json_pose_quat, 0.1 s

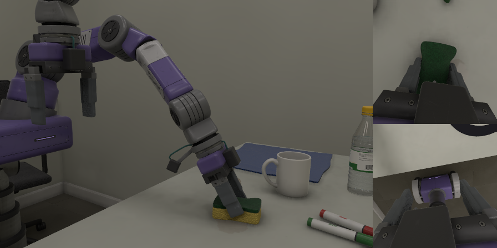R 460 -56 227, 0 0 -100, 0 -100 0, 94. L 697 177 26, 46 13 -88, 28 -96 1, 51. Camera 963 -408 312, -55 81 -18, 83 56 0
{"right": {"position": [0.460, -0.056, 0.227], "rotation": [0.000, -1.000, 0.000, 0.000], "gripper": 0.094}, "left": {"position": [0.697, 0.177, 0.026], "rotation": [0.032, -0.959, -0.137, -0.244], "gripper": 0.051}}

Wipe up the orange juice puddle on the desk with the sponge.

{"left": {"position": [0.688, 0.206, 0.028], "rotation": [0.034, -0.960, -0.138, -0.241], "gripper": 0.049}}
